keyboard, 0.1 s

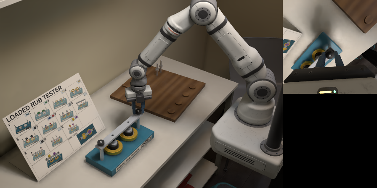R -6 1060 1341, 0 100 1, 97 0 22, 28. Base. Camera 1203, 0 58 81, 100 -1 0

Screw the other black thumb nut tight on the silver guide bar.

> r1 e6 x11
